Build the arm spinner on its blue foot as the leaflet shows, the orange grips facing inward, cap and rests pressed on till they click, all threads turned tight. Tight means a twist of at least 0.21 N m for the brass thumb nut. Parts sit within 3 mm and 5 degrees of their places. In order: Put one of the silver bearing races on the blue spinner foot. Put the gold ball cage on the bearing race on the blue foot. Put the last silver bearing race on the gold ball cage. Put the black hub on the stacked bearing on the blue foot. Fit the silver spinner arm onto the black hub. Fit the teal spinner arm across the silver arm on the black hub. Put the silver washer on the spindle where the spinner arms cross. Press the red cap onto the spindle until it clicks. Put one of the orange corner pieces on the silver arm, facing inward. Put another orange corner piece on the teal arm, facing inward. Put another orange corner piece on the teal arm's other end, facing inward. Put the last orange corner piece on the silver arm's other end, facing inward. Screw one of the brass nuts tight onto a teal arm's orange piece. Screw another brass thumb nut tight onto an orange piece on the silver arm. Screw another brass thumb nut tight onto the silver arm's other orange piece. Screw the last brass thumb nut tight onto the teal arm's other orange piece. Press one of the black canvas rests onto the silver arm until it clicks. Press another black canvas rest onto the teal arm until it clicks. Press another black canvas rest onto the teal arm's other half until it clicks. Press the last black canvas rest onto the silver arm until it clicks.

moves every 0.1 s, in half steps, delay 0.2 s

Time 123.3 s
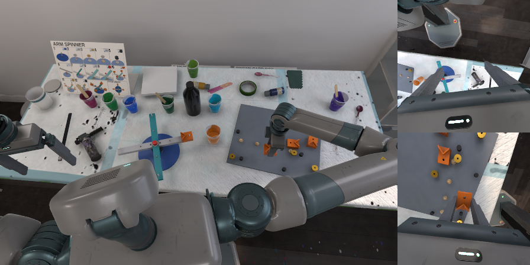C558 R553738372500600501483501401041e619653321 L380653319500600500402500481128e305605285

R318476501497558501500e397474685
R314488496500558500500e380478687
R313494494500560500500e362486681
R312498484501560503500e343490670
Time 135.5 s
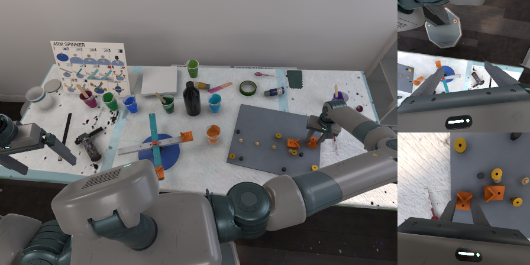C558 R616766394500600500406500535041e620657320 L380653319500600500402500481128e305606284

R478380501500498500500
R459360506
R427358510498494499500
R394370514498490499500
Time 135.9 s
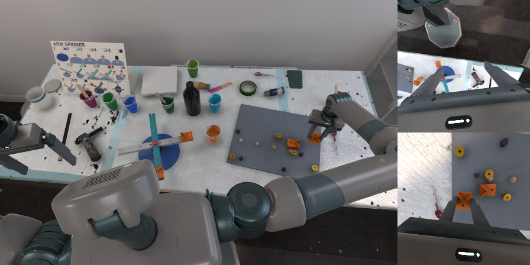C558 R613751394500600501406500534041e621654314 L381653319500600500402500481128e305606284

R363402519498488499500
R342432523500486500500
R329462526499484502500
R323480528499482502500e468498593
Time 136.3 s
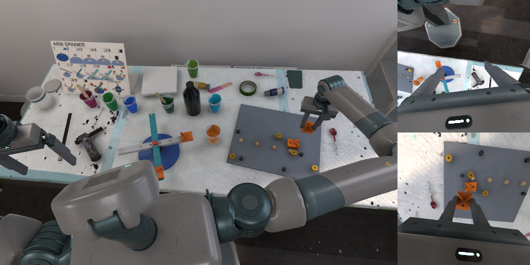C558 R595734397501600500404500529041e621653317 L380653319500600500402500481128e305606285

R320492526499482502500e458498606 Le500496500
R320496526500484500500e450496615
R320496526500484500500
R320496526502484501500
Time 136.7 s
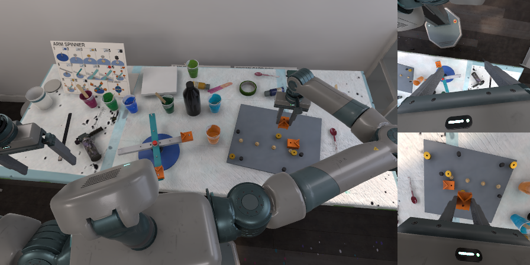C558 R568732402501600500402501520041e615653332 L380653319500600500402500481128e305605284

R320496526501482503500
R320498526501484503500e412500625
R320498526499482502500
R320498526500484500500
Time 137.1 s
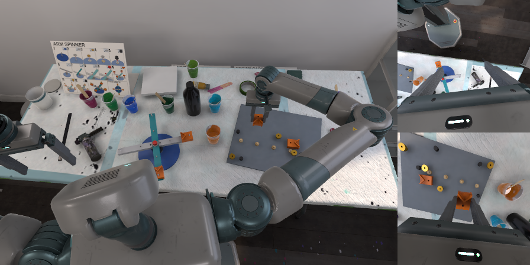C558 R541732406500600500401500512041e604654351 L380653319500600500402500481128e306606284

R319496527500484500500
R320498526502484501500e370502613
R320498526502482501500e366502604
R321498527501482503500e357502596
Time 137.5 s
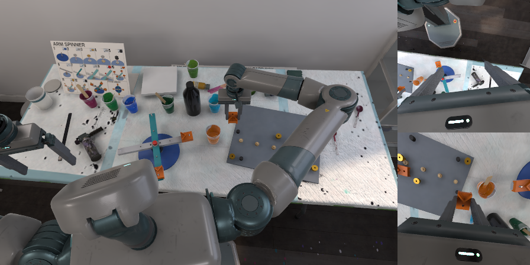C558 R513732410501600499400501503041e586654369 L380653319500600500402500481128e306605284

R321496527501482503500e350506588
R321496527502484501500e341504580
R320498526502484501500e338508569
R320498526502484501500e333508559
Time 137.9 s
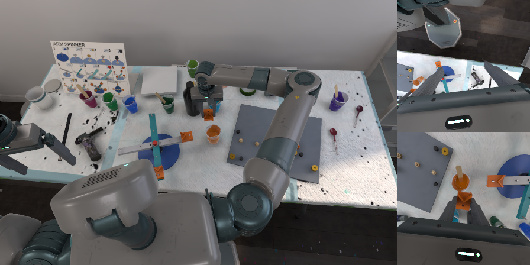C558 R489732414500600499400500495041e569654381 L380653319500600500402500481128e306606284

R321498527502484501500e329506550 Le500506504
R322498525502484501500e327508537
R327502525502486501500e324510526
R331502526502488501500e326510515
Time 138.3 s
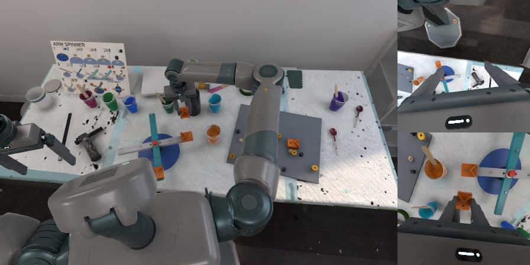C558 R457732419501600499401501485041e537655392 L380654319500600500402500481128e305605284

R347510523e337516504
R364518522503494502500e354520495
R390524516e378524490
R416534513e402522488
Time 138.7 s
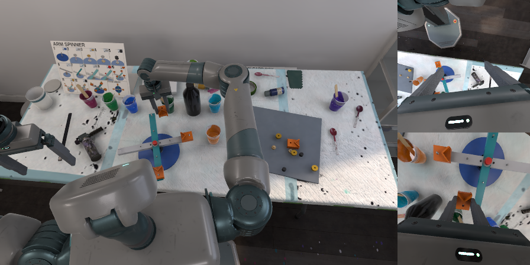C558 R435733422501600499402501480041e517656394 L380654319500600500402500481128e305606284

R447536508e434526489
R471532506
R489522503
hold
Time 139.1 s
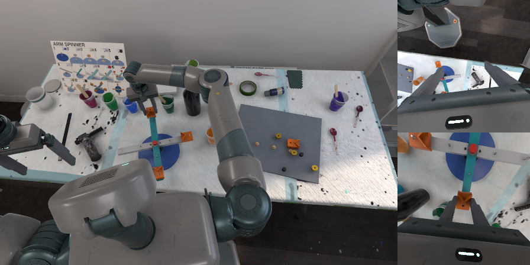C558 R421739424501600500402501479041e499660392 L380653319500600500402500481128e306605284

hold
hold
hold
hold
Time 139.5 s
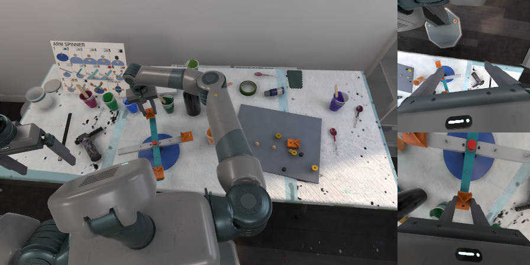C558 R420740425500600500402500479041e498661392 L380653319500600500402500481128e305605284

hold
R504498498
R507498497
hold
R507498497
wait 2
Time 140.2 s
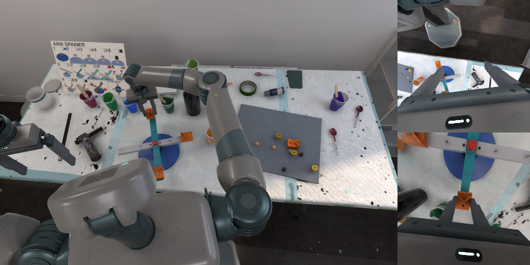C558 R421740424500600500402500479041e499661392 L380653319500600500402500481128e305605284

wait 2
R501502498
R501506498
R501510498
R501512498
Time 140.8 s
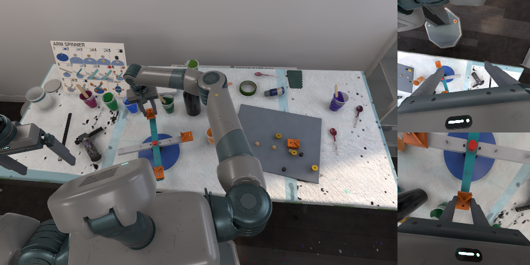C558 R421741424500600500402500479041e499661392 L380653319500600500402500481128e305605284

R502512497
R502514497
R504514498
R503514499
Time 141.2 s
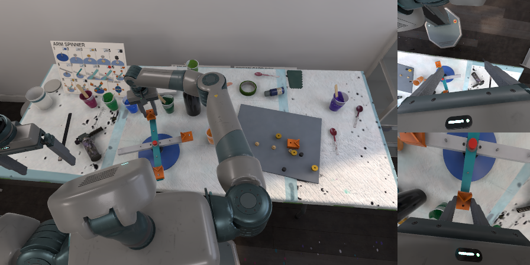C558 R421743424500600500402500479041e499662392 L380653319500600500402500481128e305605284

R503514499
R501514498
R501514498
R502512497
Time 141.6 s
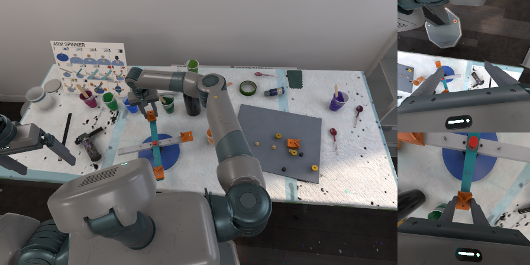C558 R421746424500600500402500479041e498664391 L380653319500600500402500481128e305605284

R504510498
R504508498
R503504499
hold
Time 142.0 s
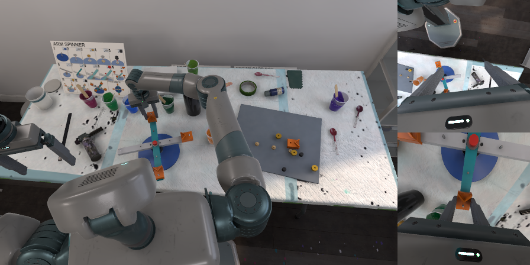C558 R421748424500600500402500479041e498666391 L380653319500600500402500481128e305605284

hold
hold
R503498499500500500513
hold
hold
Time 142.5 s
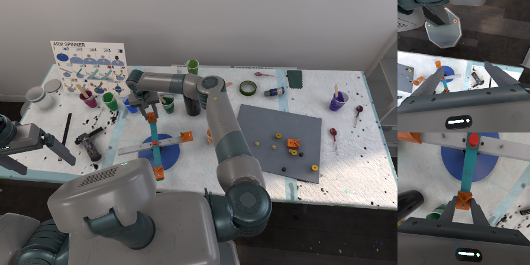C558 R421748424500600500402500479042e498666391 L380653319500600500402500481128e305605284

hold
R502492497
R502480497
R507458497
R519434495e523458509
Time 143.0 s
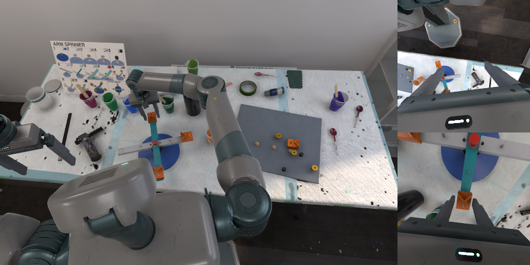C558 R421748424500600500402500479054e498666391 L380653319500600500402500481128e305605284

R548422489500500500513
R593422481500502500500
R635436473500504500500
R664456467497506501500
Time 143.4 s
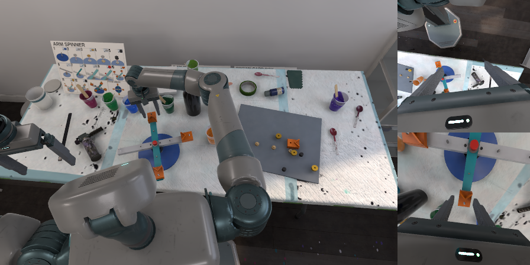C558 R424739424500600501402500479067e505659393 L380654319500600500402500481128e306606284

R679474464497508501500e677484491
R686488461497510501500e683488478
R686494461498512499500e674490469
R687498460498514499500e675494455
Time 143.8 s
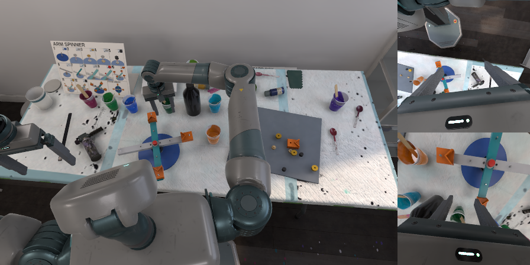C558 R448732420500600501402500482067e533655393 L380653319500600500402500481128e305606284

R686500461498514499500e667498446
R686498461498514499500e668496432
R686500461498512499500e663498422
R686500461498512499500e657498412
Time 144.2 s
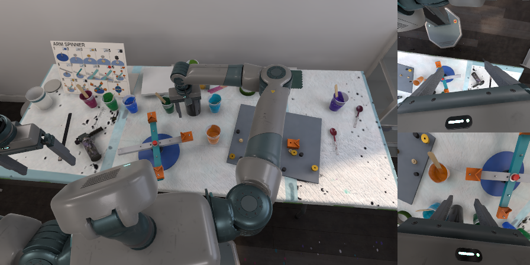C558 R476732414500600501401500489067e560654385 L380653319500600500402500481128e305606284

R686500461498512499500e649498402
R686498461498514499500e639500394
R683498462498514499500e633498386
R684500460498514499500e623498380
